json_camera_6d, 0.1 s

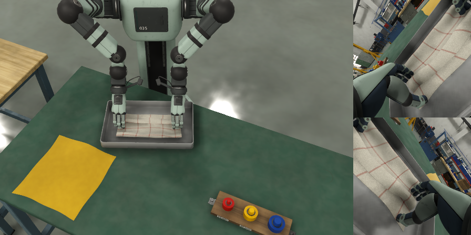R -218 6 1474, 0 66 76, -2 75 -66, 61, tips 12 4 104, 17 79 104, 4 77 104, -11 71 102. L -6 9 1473, 0 65 76, 2 -76 65, 59, tips 13 -6 104, 17 -78 104, 4 -77 104, -11 -73 103. Base. Camera 1159, 0 -64 -77
{"right": {"position": [-0.218, 0.006, 1.474], "rotation": [1.000, 0.016, -0.010, -0.018, 0.755, -0.656], "gripper": 0.061, "thumb": [0.012, 0.004, 0.104], "index": [0.017, 0.079, 0.104], "middle": [0.004, 0.077, 0.104], "ring": [-0.011, 0.071, 0.102]}, "left": {"position": [-0.006, 0.009, 1.473], "rotation": [-1.000, -0.019, 0.012, 0.022, -0.758, 0.652], "gripper": 0.059, "thumb": [0.013, -0.006, 0.104], "index": [0.017, -0.078, 0.104], "middle": [0.004, -0.077, 0.104], "ring": [-0.011, -0.073, 0.103]}, "base": [0.000, 0.000, 0.000]}

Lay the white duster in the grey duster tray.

{"right": {"position": [-0.218, 0.007, 1.476], "rotation": [1.000, 0.014, -0.010, -0.017, 0.756, -0.655], "gripper": 0.070, "thumb": [0.012, -0.003, 0.103], "index": [0.017, 0.076, 0.105], "middle": [0.004, 0.082, 0.103], "ring": [-0.011, 0.075, 0.102]}, "left": {"position": [-0.006, 0.010, 1.476], "rotation": [-1.000, -0.021, 0.013, 0.024, -0.761, 0.648], "gripper": 0.073, "thumb": [0.013, 0.003, 0.103], "index": [0.017, -0.079, 0.104], "middle": [0.004, -0.085, 0.104], "ring": [-0.011, -0.075, 0.103]}, "base": [0.000, 0.000, 0.000]}
